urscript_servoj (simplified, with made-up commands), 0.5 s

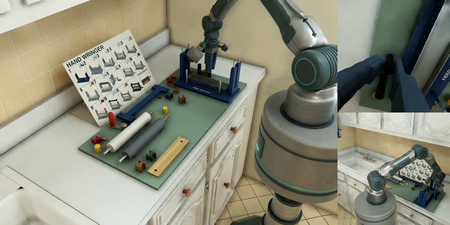R joints 52 56 85 0 39 -33, 413 -497 62, 0 0 -100, 34 94 0, 18. Torso joints 330. Base. Camera 290 936 852, 18 -78 -60, -98 -22 -2
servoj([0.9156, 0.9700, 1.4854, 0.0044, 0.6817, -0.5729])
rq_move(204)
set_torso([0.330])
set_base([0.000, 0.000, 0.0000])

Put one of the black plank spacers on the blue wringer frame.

servoj([0.9057, 0.9242, 1.4986, 0.0034, 0.7151, -0.5535])
rq_move(231)
